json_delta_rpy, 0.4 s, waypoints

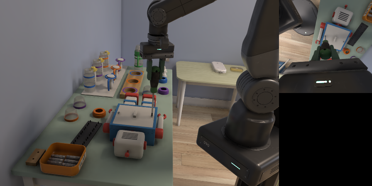R 284 -265 250, 0 0 -100, 96 -29 0, 31. Base. Camera 776 386 585, -49 -75 -45, -85 53 4

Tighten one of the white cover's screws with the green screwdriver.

{"arm": {"position": {"x": -1.7, "y": 1.9, "z": -6.1}, "rotation": {"roll": -0.2, "pitch": 0.1, "yaw": -49.5}, "grip": 0.19}, "base": {"forward": -0.2, "left": -0.1, "turn_left": 0.0}}
